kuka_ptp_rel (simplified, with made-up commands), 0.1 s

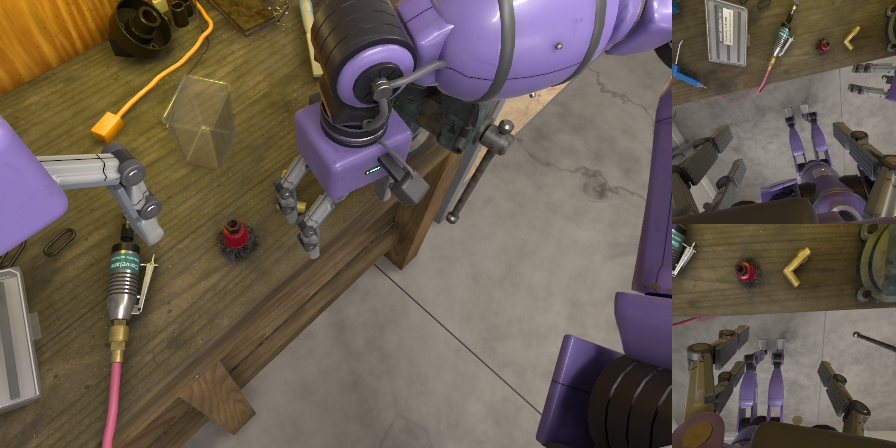R joints 150 86 -98 121 -64 88 -103, 480 -179 1079, 0 0 -100, -26 -96 0, 104. L joints 164 69 -88 92 -49 111 -116, 477 101 1301, 0 0 -100, 0 -100 0, 128. Torso joints 370. Camera 294 60 1592, 30 -37 -88, -71 -70 5

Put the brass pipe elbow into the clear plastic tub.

R: PTP_REL {A1 -2.15, A2 -1.59, A3 -0.04, A4 -3.98, A5 -1.09, A6 -0.46, A7 -2.90}
R: GRIP(73.5)
